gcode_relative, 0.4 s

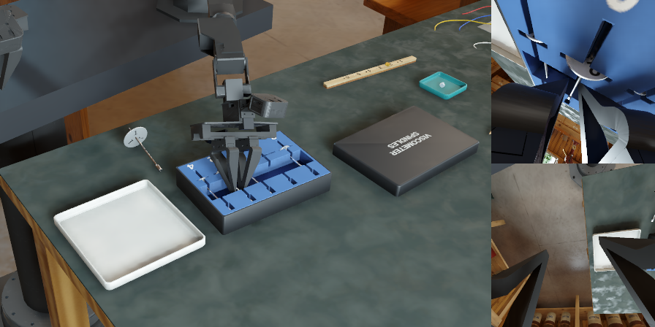R 406 -251 234, -2 -5 -100, 3 100 -5, 66. L 630 41 36, 51 -37 -78, 19 93 -32, 14. Camera 1256 -595 744, -56 58 -60, 70 71 3

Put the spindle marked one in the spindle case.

T2 G91 G1 X-28.5 Y-4.6 Z39.4 A3.9 B2.5 C0.4 S18.7
